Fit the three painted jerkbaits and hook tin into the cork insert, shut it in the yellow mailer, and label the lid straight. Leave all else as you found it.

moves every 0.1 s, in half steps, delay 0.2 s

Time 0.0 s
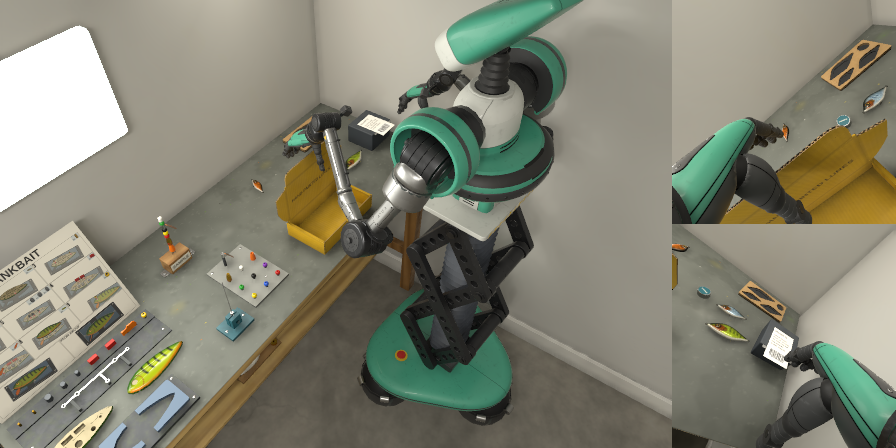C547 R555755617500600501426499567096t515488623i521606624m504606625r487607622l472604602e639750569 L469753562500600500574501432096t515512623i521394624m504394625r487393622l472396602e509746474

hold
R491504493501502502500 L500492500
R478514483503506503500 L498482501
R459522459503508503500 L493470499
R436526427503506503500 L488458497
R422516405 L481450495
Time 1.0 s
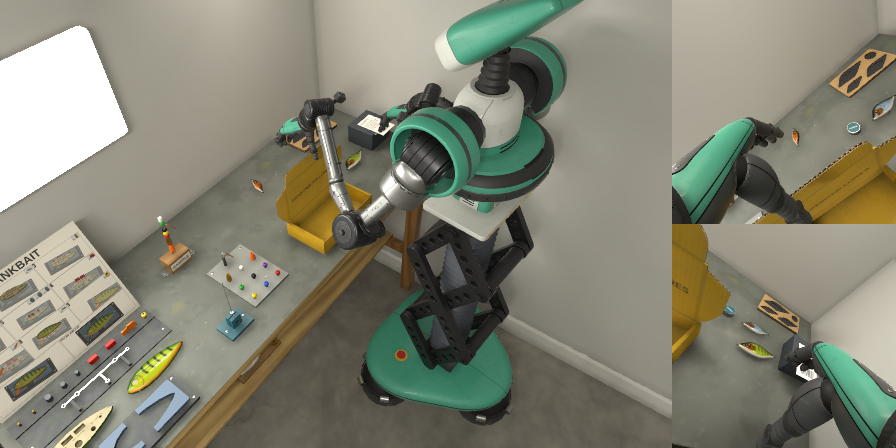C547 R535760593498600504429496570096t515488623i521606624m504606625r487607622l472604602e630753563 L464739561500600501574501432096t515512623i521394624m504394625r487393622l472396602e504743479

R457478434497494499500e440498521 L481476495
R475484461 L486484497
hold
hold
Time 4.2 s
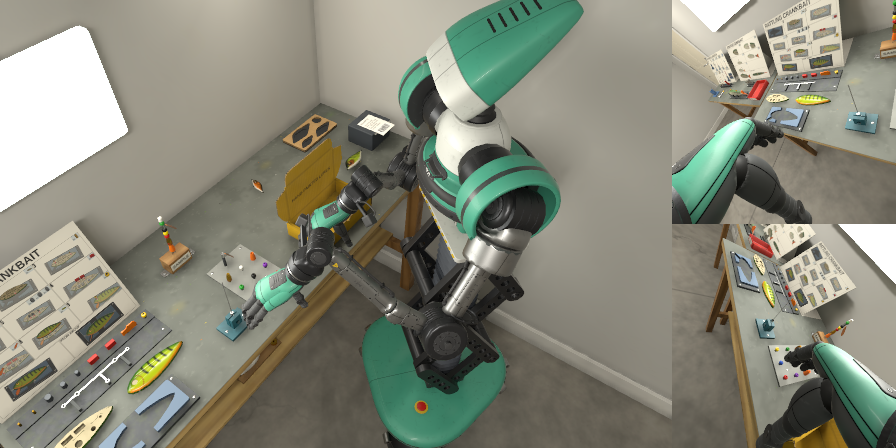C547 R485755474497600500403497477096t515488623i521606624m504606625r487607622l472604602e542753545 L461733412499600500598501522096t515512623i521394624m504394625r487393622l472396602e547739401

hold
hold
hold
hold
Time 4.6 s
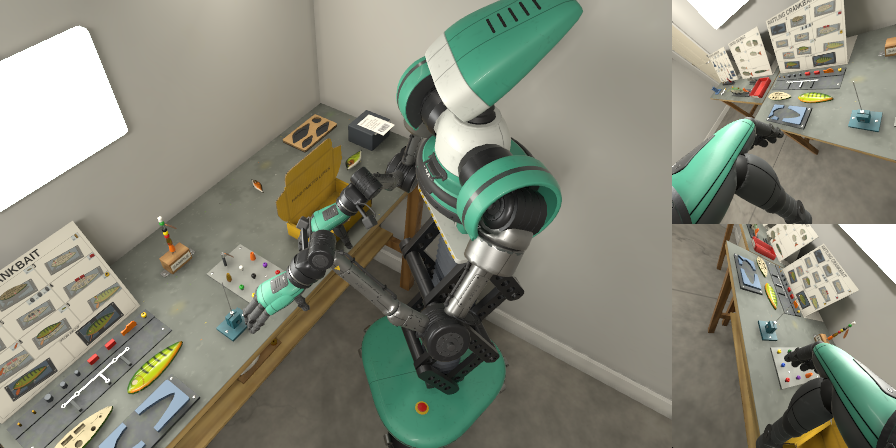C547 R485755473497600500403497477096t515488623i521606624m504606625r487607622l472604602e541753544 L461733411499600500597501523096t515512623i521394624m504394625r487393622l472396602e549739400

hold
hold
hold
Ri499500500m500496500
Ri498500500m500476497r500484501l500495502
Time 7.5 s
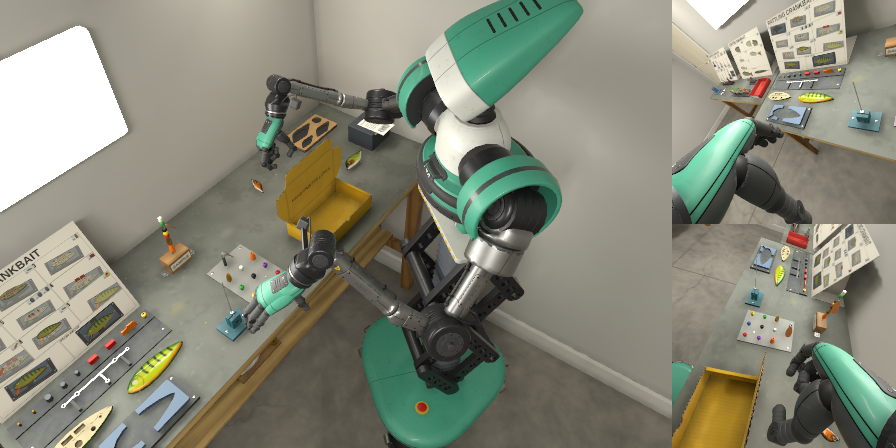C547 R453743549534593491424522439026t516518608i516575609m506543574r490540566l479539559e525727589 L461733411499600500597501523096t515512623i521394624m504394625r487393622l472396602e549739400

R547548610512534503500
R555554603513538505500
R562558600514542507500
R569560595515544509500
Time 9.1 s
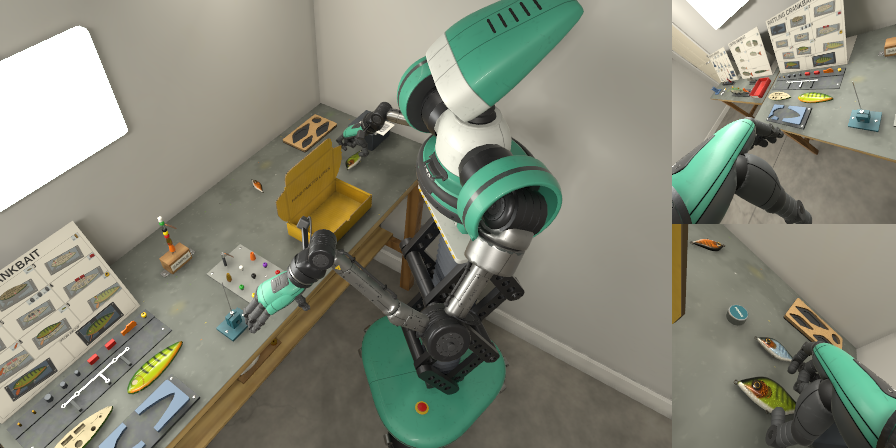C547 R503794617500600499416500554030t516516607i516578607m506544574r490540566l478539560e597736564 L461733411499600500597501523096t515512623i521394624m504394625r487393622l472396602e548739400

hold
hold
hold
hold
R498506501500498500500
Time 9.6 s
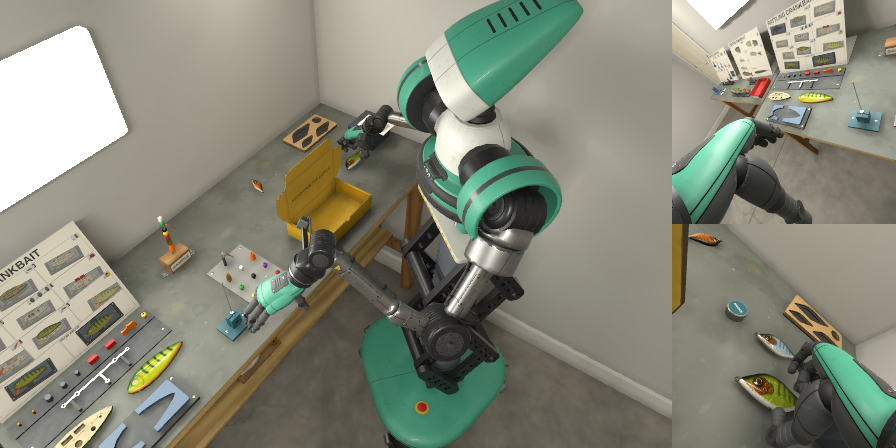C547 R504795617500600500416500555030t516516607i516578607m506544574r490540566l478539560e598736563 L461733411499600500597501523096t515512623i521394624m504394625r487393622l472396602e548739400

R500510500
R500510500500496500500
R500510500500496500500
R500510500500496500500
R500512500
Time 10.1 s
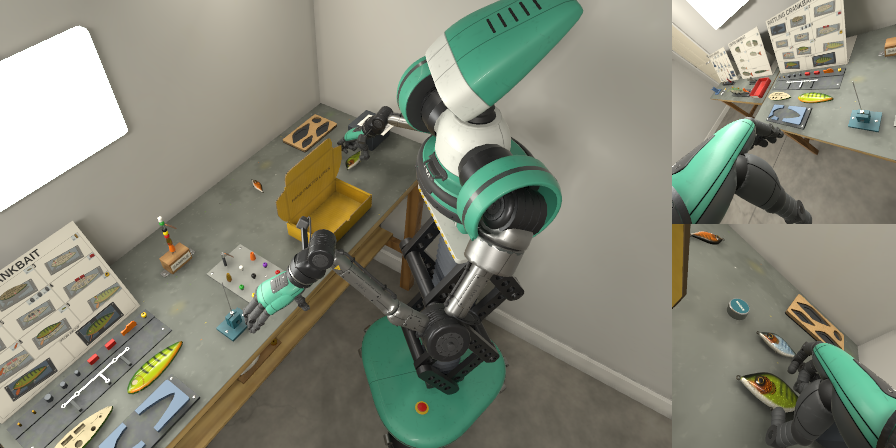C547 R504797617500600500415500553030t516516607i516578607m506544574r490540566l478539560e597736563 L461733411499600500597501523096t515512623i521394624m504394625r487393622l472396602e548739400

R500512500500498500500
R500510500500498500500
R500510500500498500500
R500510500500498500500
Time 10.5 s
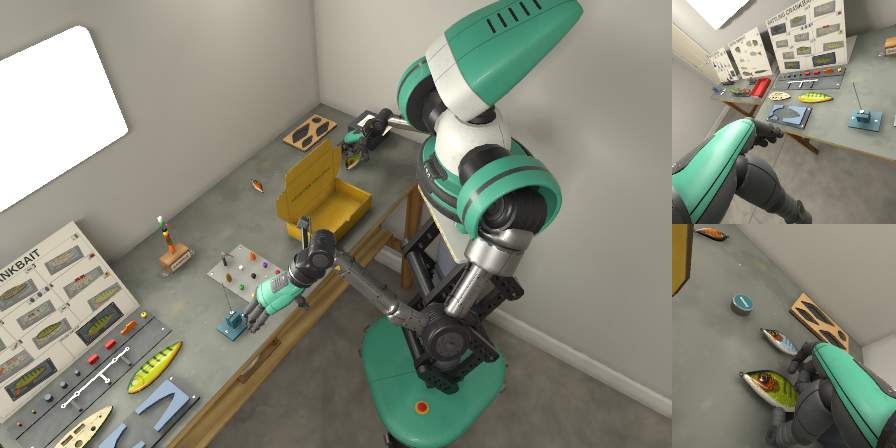C547 R503800617500600500414500552030t516516607i516578607m506544574r490540566l478539560e597736564 L461733411499600500597501523096t515512623i521394624m504394625r487393622l472396602e548739400

R500510500
R500510500
R500510500
R500510500
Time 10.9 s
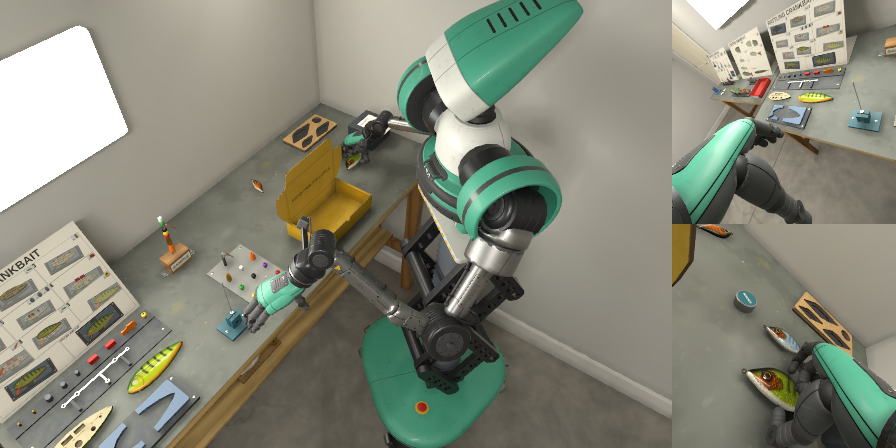C547 R504802617500600500414500551030t516516607i516578607m506544574r490540566l478539560e597736564 L461733411499600500597501523096t515512623i521394624m504394625r487393622l472396602e548739400

R500510500e501496508
R500510500e502492514
R500500500e500500500
hold
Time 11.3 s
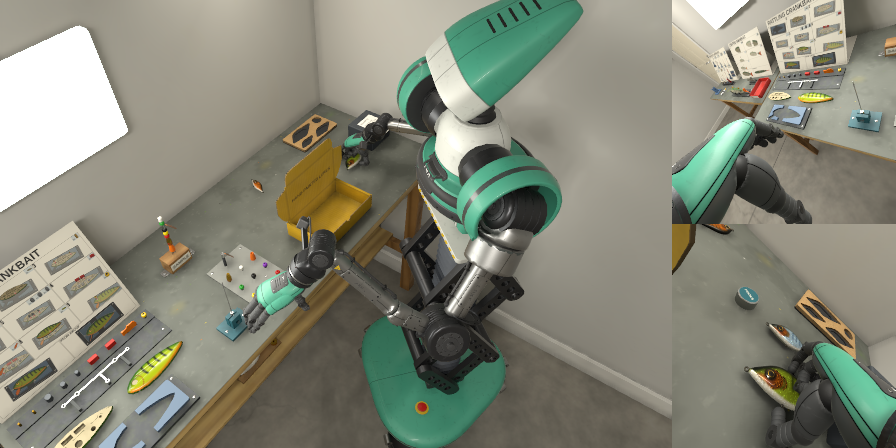C547 R503804617500600500414500551030t516516607i516578607m506544574r490540566l478539560e596736565 L461733411499600500597501523096t515512623i521394624m504394625r487393622l472396602e548739400

hold
hold
hold
hold
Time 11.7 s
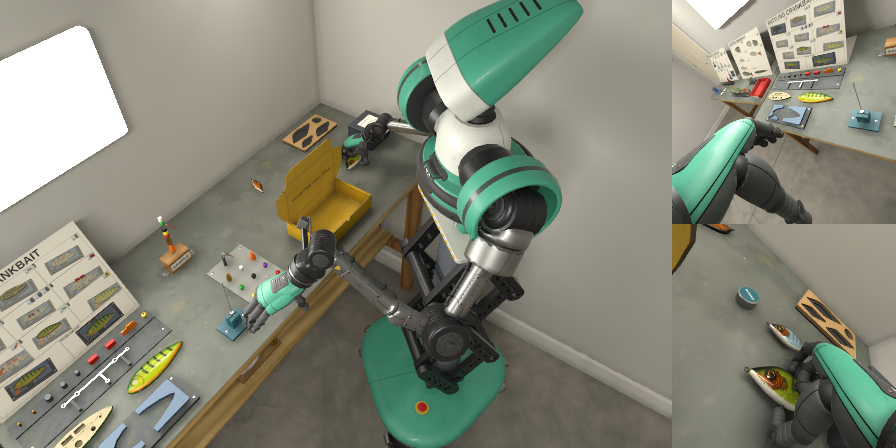C547 R503804617500600500414500551031t516516607i516579607m506544574r490540566l478539560e596736565 L461733411499600500597501523096t515512623i521394624m504394625r487393622l472396602e548739400

Ri500499500
Rt500504499i500495500
hold
Rt500505499i500495500
Rt500501500i500500501
R502500499t500502500i500498500m500500499r500500499l501500499
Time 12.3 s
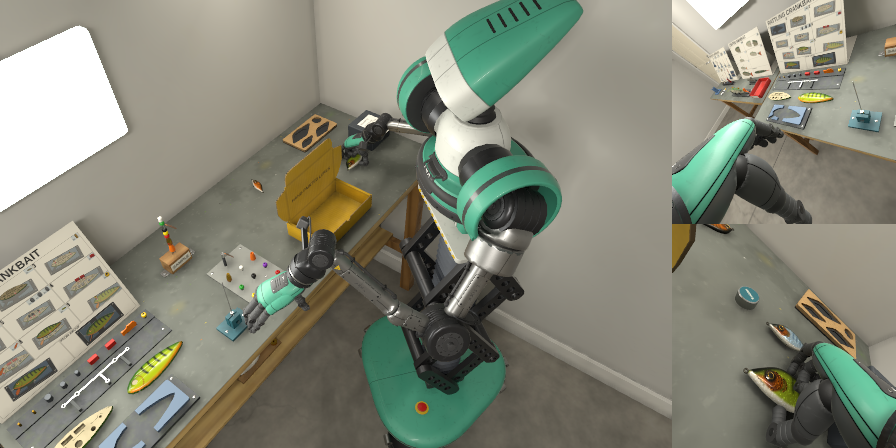C547 R503804617500600500414500551026t516518606i516575607m506544574r490540566l478539560e596736565 L461733411499600500597501523096t515512623i521394624m504394625r487393622l472396602e548739400

R502502499t501504499i501496498m500500497r500500497l501500497
Ri501495498
Rt501504499i501495499m500500497r500500497
Rm500500497r500500497l501500497
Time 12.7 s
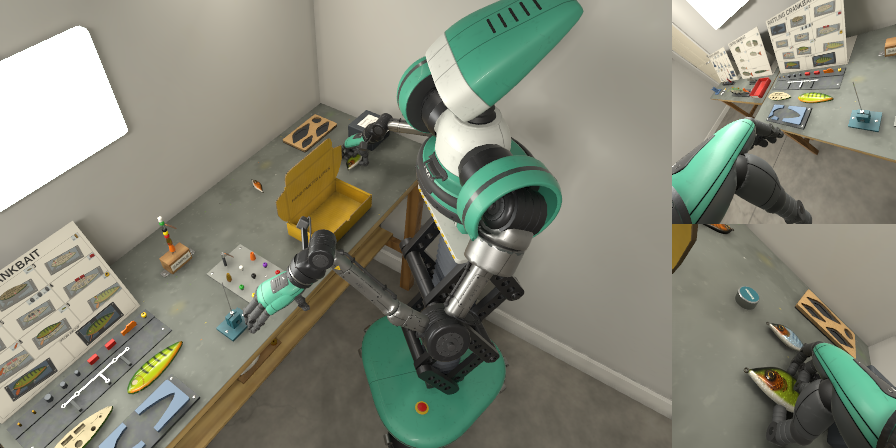C547 R504804617500600500414500551025t516519606i516574607m506544572r490540564l479539558e596736565 L461733411499600500597501523096t515512623i521394624m504394625r487393622l472396602e548739400

R500502500t500504500m500500497
Rm500500497r500500497
Rm500500497r500500497l500500498
hold
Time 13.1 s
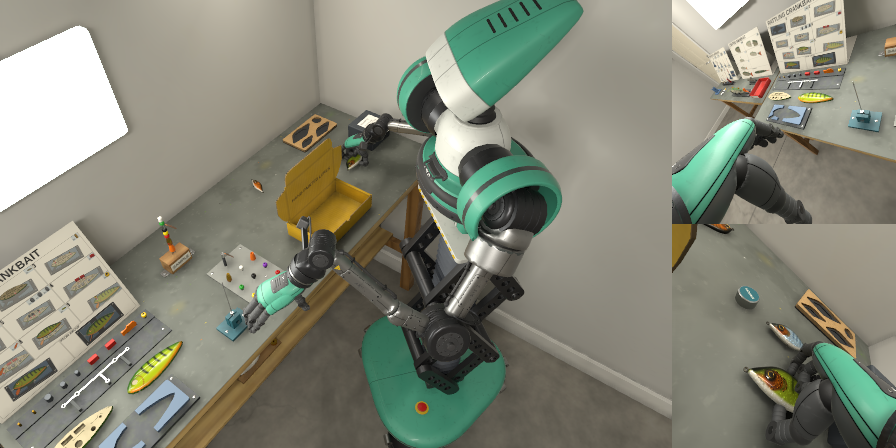C547 R503804617500600500414500551024t517519606i517574607m506544569r490540561l479539555e596736565 L461733411499600500597501523096t515512623i521394624m504394625r487393622l472396602e548739400

Rt500504499m500500497r500501497l500500498
hold
Rm500500497l500501498
hold
R492490506497498499500m500501498r499501499
R477472516496496500500
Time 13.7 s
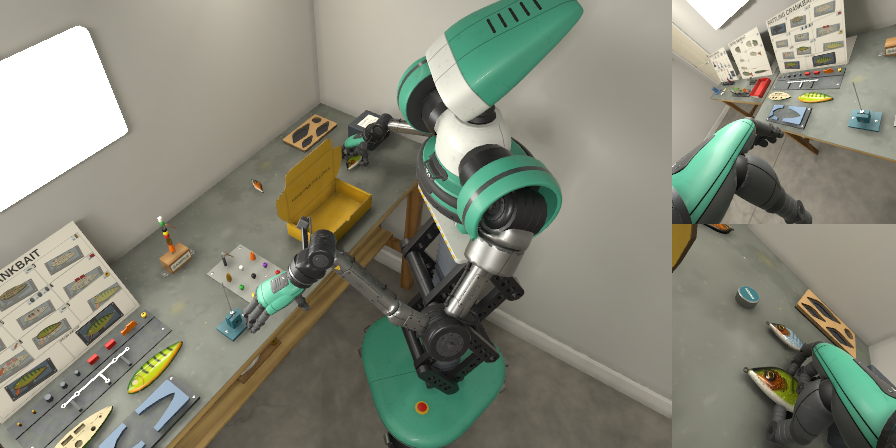C547 R503804617500600500414500551024t517520606i517574607m506544565r490541558l479539552e596736565 L461733411499600500597501523096t515512623i521394624m504394625r487393622l472396602e548739400

R450460536496494502500r500501499l500501500
R423462554494494502500
R404468571494494502500r500502499
R397474581496496502500
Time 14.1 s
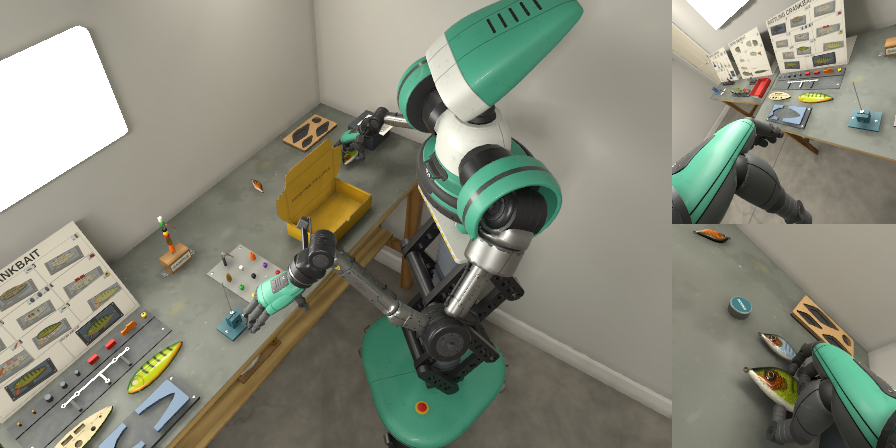C547 R498800621499600498412500548025t517520606i517574607m506545562r490541557l478541551e593736571 L461733411499600500597501523096t515512623i521394624m504394625r487393622l472396602e548739400

R396480583
R398484582
R400490582504502498500
R404498580508504499500
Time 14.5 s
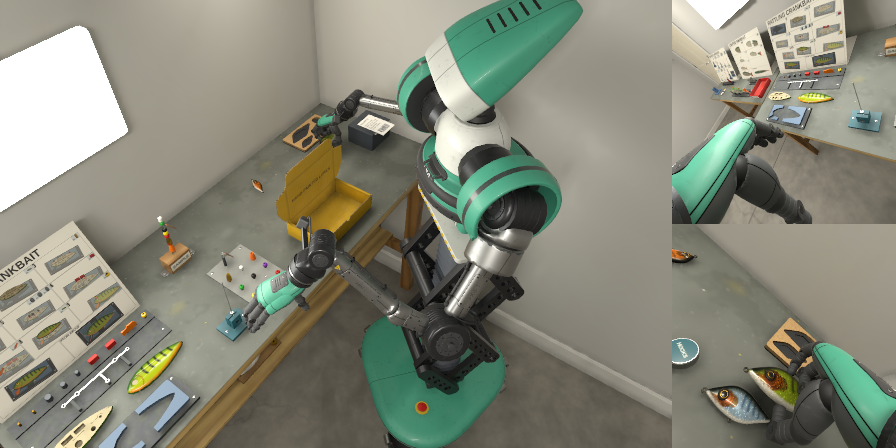C547 R477794637498600494411501546025t517520606i517574607m506545562r490543556l478541551e572735587 L461733411499600500597501523096t515512623i521394624m504394625r487393622l472396602e548739400

R421508569510506498500
R447520549508506499500
R472520527506504499500
R491510508
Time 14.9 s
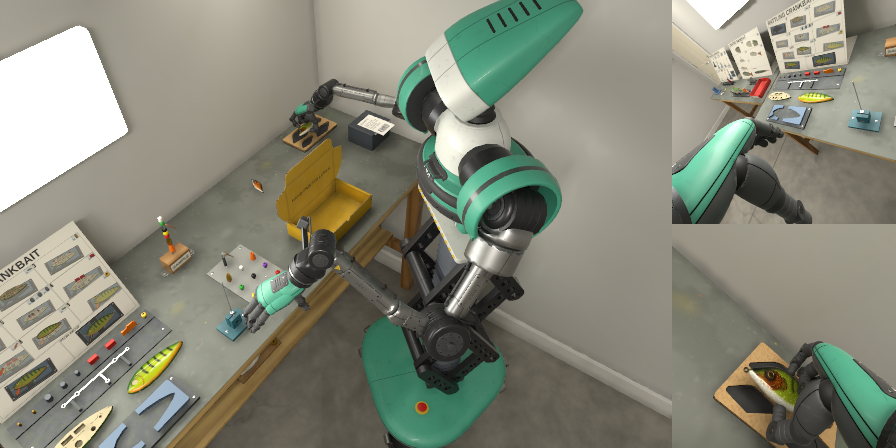C547 R457794654500600497412501548025t517520606i517574607m506545562r490543556l478541551e545729595 L461733411499600500597501523096t515512623i521394624m504394625r487393622l472396602e548739400

hold
hold
hold
hold
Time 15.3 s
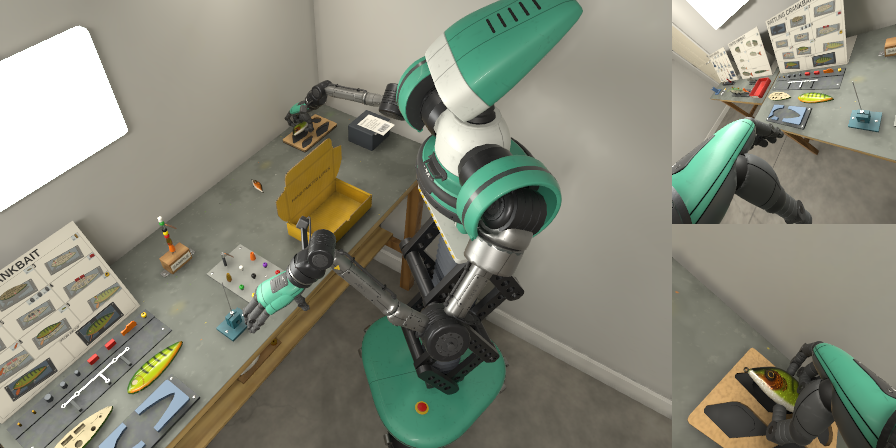C547 R454796657500600499413501549025t517520606i517574607m506545562r490543556l478541551e538727595 L461733411499600500597501523096t515512623i521394624m504394625r487393622l472396602e548739400

hold
R498504501
R498508501
R498508501
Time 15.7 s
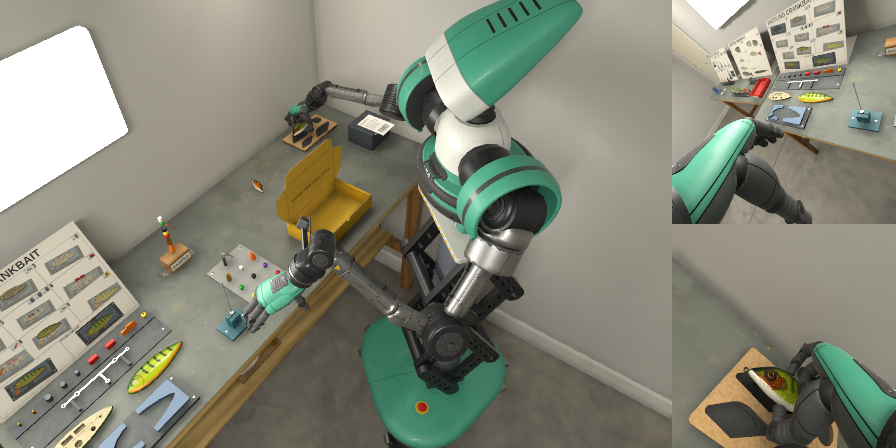C547 R454796657500600500413500549025t517520606i517574607m506545562r490543556l478541551e538727595 L461733411499600500597501523096t515512623i521394624m504394625r487393622l472396602e548739400

R498510501
R498510501
R496508502
R499508503
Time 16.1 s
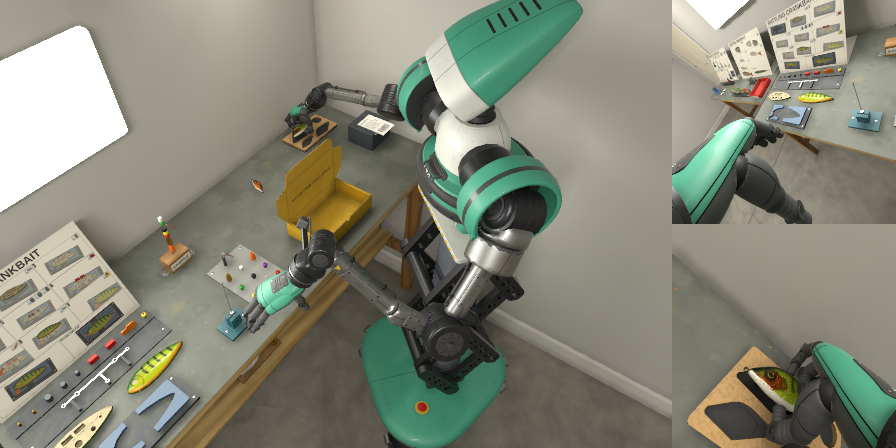C547 R453798658500600500413500549025t517520606i517574607m506545562r490543556l478541551e536727594 L461733411499600500597501523096t515512623i521394624m504394625r487393622l472396602e548739400

R501508502
R500510500
R499510498
R500498500
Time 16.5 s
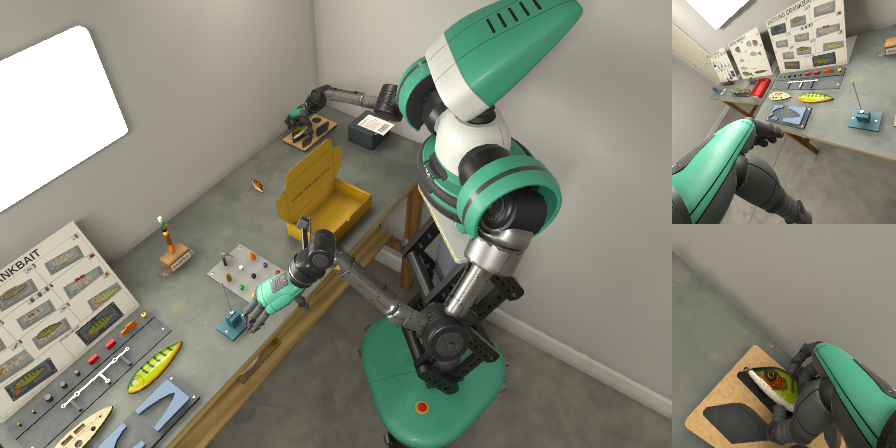C547 R453800658500600500413500550025t517520606i517574607m506545562r490543556l478541551e534727594 L461733411499600500597501523096t515512623i521394624m504394625r487393622l472396602e548739400

R502498499
hold
hold
hold
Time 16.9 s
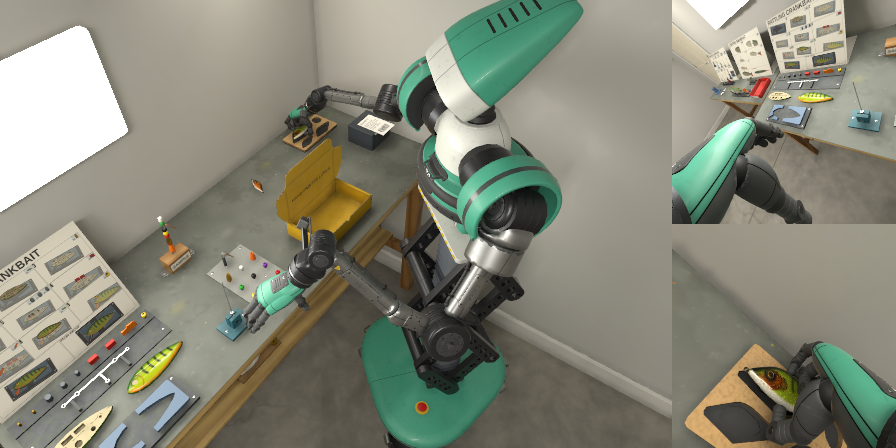C547 R453801658500600500413500550025t517520606i517574607m506545562r490543556l478541551e533727594 L461733411499600500597501523096t515512623i521394624m504394625r487393622l472396602e548739400

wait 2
R500498500t500501500i500498500
Rt500499500i500501500
R500496500t499499500
Rt498498500i500502499
Rt498498501i500502500
Rt500497502i499503501m500500501
Rt501498501m500499505r500498504l500499502
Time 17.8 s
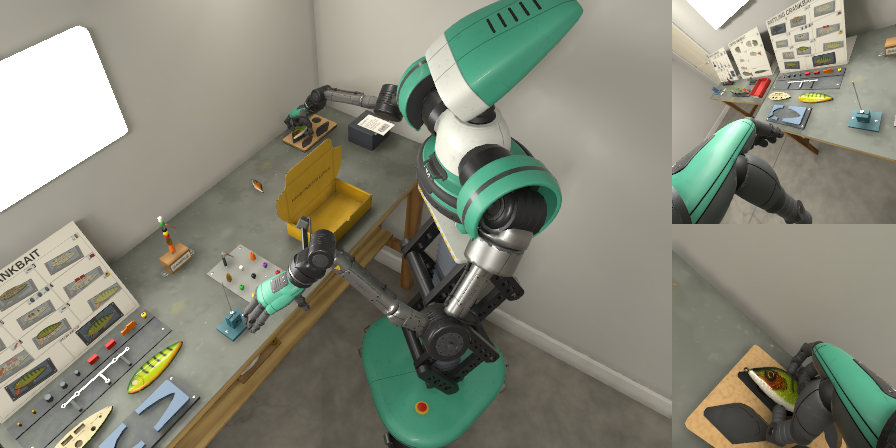C547 R453800658500600500413500550027t516518606i517576607m506545562r490543556l478541551e534727594 L461733411499600500597501523096t515512623i521394624m504394625r487393622l472396602e548739400

R501498497t501499500i499501500m500499506l501498505
R512484488500502500500i500500499m500500506r500498507l500499504
R526470474m500500506r500500504
R549468451498504501500m500500505r500500504l500500502
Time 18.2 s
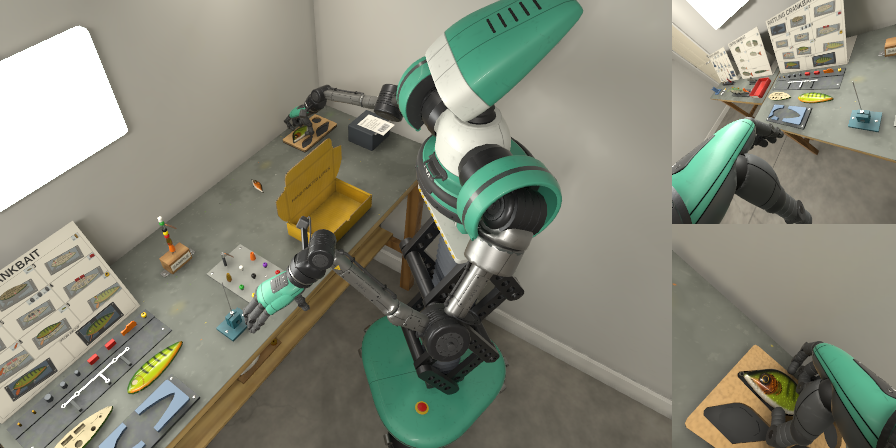C547 R453800658500600500413500550030t516516608i516578608m506544566r490541559l478540553e534727594 L461733411499600500597501523096t515512623i521394624m504394625r487393622l472396602e548739400

R567472428496506502500m500499504r500500502
R580476416498506501500r500500502
R583480410497504499500r500500502l500500502
R581490409499504498500m500500501
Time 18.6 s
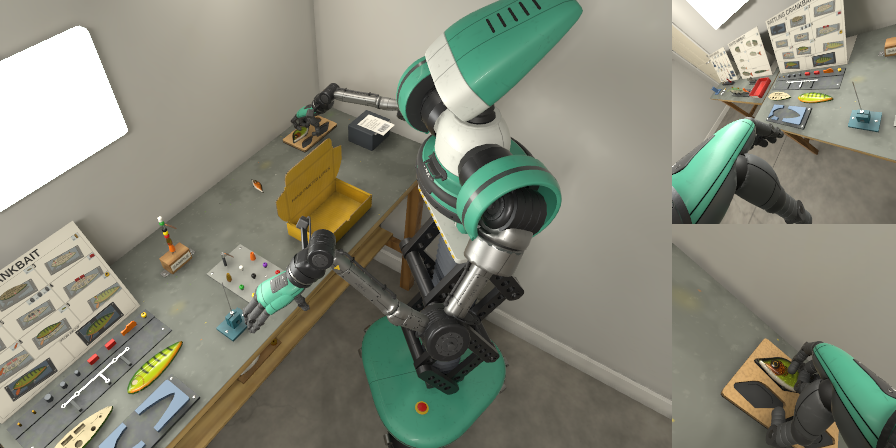C547 R462794648500600499415500552030t516516607i516578607m506544573r490541564l478540557e555732593 L461733411499600500597500523096t515512623i521394624m504394625r487393622l472396602e548739400

R574498414r500499501
R557510434l501500501
R537522458500500500500
R517520478
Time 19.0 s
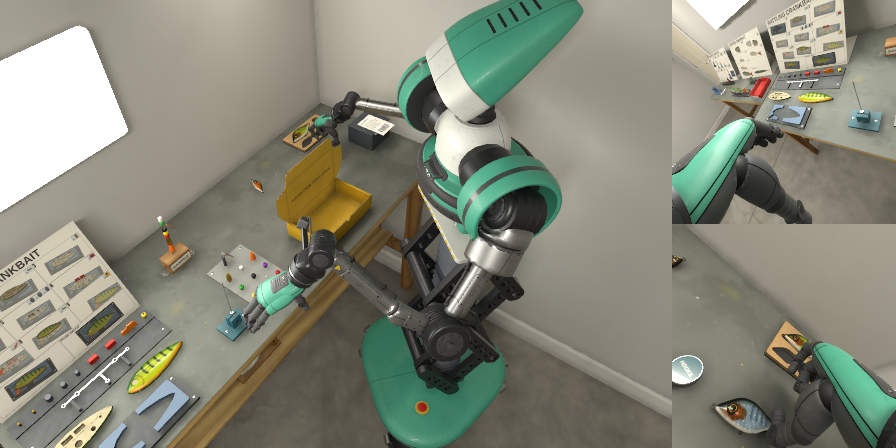C547 R479792629500600500416500555030t516516607i516578607m506543574r490541566l478540559e578736583 L461733411499600500597501523096t515512623i521394624m504394625r487393622l472396602e548739400

hold
hold
hold
R500500500
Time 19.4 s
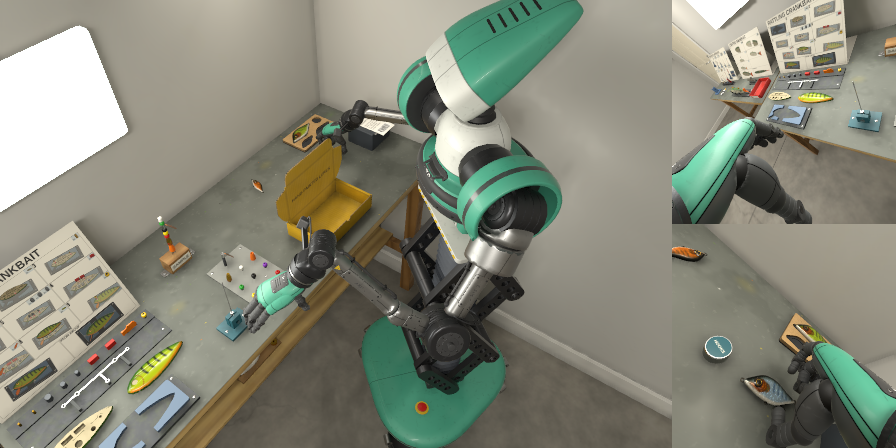C547 R484795623499600500416499555030t516516607i516578607m506543574r490540566l479539559e583737578 L461733411499600500597501523096t515512623i521394624m504394625r487393622l472396602e548739400

R500504500
R499508498500498500500
R497510499
R497512499
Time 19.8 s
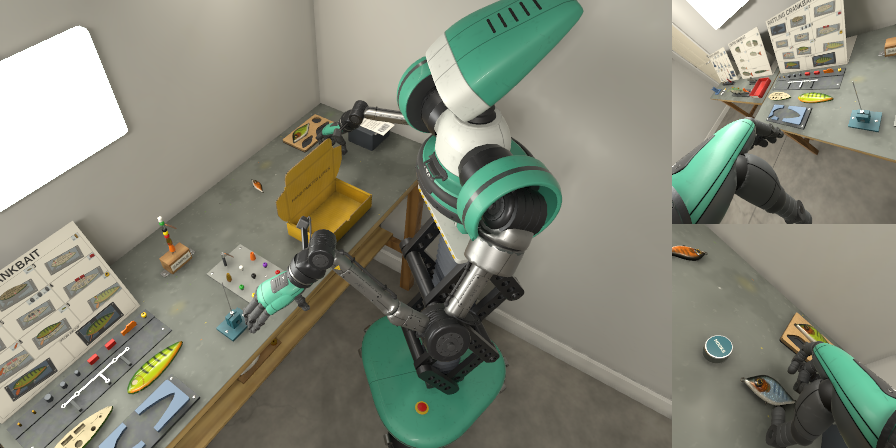C547 R484795623500600500416500555030t516516607i516578607m506543574r490540566l479539559e583737579 L461733411499600500597501523096t515512623i521394624m504394625r487393622l472396602e548739400

R497510497
R498510496500498500500
R499510498
R499510498
